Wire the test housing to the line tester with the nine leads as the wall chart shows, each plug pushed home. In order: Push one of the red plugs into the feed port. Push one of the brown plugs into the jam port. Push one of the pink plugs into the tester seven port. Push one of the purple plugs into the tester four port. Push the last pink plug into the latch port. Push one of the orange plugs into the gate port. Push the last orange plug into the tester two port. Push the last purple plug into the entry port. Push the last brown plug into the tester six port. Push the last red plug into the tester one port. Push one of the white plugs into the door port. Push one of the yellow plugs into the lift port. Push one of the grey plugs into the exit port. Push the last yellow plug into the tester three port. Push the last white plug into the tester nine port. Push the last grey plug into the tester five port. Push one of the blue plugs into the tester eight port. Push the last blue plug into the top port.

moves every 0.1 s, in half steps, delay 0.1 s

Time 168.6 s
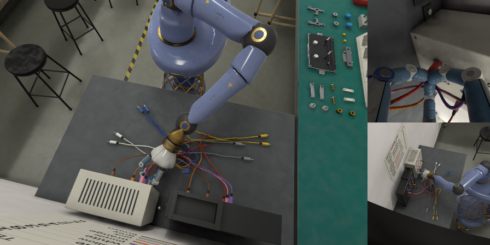C566 R472689277447555436440422483000t500491633i505503630m492506634e557614366

R499500498t500491500i510505501m493502497
R500500500t500487500i514508503m489505499
R502498503t500486501m487506501
R505494506t500492500m489506502
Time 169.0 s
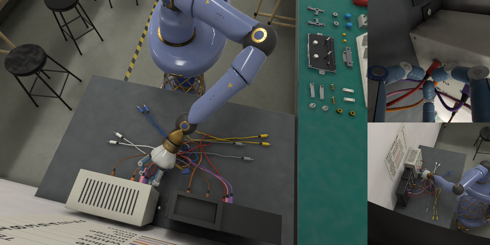C566 R472688277447555436440422483022t500480633i516509632m484509631e558614366

R507492510t500498500m492505502
R511488512i501501500m495503501
R521484515t500501500
R531480519t500505500i497499500m501500500
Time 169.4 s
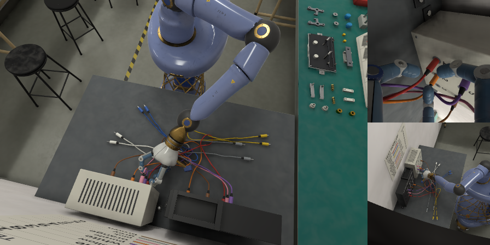C566 R474686279447555436440422483032t500477633i519511633m476513633e559613368

R538470525t500506500i496497500m508496500
R540460525i496497500m510495500
R540450525t500503500i496498500m505498500
R538442525t500502500m505497499
